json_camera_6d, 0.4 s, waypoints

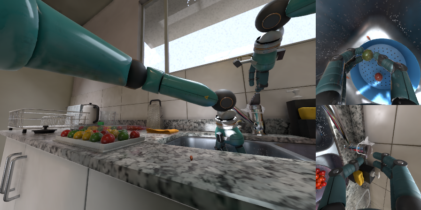R 401 -80 426, 40 67 62, 28 -74 61, 21, tips 0 -20 145, 12 19 147, -12 19 147. L 270 206 379, 28 94 18, 29 10 -95, 21, tips 0 20 146, 12 -19 146, -12 -19 147. Base. Head 29 -9. Camera 228, 0 -99 15
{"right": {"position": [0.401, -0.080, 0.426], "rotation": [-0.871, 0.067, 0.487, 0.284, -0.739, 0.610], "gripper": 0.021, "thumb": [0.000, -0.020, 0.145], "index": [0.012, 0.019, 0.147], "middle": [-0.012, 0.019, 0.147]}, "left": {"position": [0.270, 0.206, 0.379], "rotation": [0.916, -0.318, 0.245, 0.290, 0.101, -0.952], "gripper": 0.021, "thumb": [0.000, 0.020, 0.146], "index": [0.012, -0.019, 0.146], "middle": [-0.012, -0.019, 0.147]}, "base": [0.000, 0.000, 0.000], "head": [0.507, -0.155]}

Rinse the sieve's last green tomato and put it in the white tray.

{"right": {"position": [0.401, -0.079, 0.426], "rotation": [-0.871, 0.069, 0.487, 0.286, -0.735, 0.615], "gripper": 0.022, "thumb": [0.000, -0.020, 0.145], "index": [0.012, 0.018, 0.146], "middle": [-0.012, 0.018, 0.146]}, "left": {"position": [0.250, 0.204, 0.403], "rotation": [0.923, -0.328, 0.202, 0.264, 0.154, -0.952], "gripper": 0.007, "thumb": [0.000, 0.015, 0.144], "index": [0.012, -0.017, 0.146], "middle": [-0.012, -0.016, 0.145]}, "base": [0.000, 0.000, 0.000], "head": [0.507, -0.155]}
